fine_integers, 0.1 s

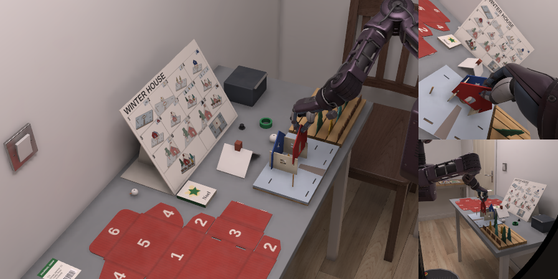R 441 39 157, 9 3 -100, 94 32 9, 0, tips 13 34 104, 20 45 105, 5 45 105, -9 36 47, -19 36 42. Base. Camera -381 1155 1242, 57 -53 -63, -71 -71 -5
44078,3891,15731,17979,25078,1190,0,1340,3370,10375,2010,4533,10486,496,4458,10476,-890,3597,4678,-1854,3563,4248,0,0,0

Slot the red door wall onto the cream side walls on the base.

44137,3925,14797,17973,25071,1191,0,1494,4389,9980,1920,4079,10297,500,3971,10224,-909,3622,4674,-1810,3517,4293,0,-2,0
